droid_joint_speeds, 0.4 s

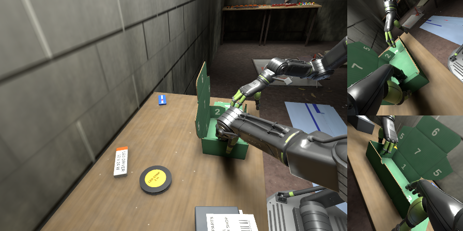R joints 7 42 -25 124 35 -61 11, 413 -162 852, 12 9 -99, 84 52 16, 96, tips 15 -19 120, 21 106 124, 4 107 125, -13 101 122, -28 95 107. L joints 74 42 -97 90 106 -43 -53, 468 105 843, 5 0 -100, -5 100 -1, 12, tips 15 -33 124, 23 -59 124, 7 -60 125, -10 -42 53, -22 -41 53. Torso joints 443. Base. Camera 472 654 1356, 28 -78 -56, -95 -30 -6

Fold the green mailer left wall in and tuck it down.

[0.26, 0.00, -0.10, -0.34, 0.32, 0.14, -0.33, 0.21, 0.000, 0.036, 0.007, 0.000, -0.036, 0.000, 0.000, -0.038, -0.001, 0.000, -0.029, 0.000, 0.000, -0.013, 0.003, 0.00, 0.00, 0.00, 0.00, 0.00, 0.00, 0.00, 1.00, 0.000, 0.000, 0.000, 0.000, 0.000, 0.000, 0.000, 0.000, 0.000, 0.000, 0.000, 0.000, 0.000, 0.000, 0.000, 0.000, 0.000, 0.000, 0.000]
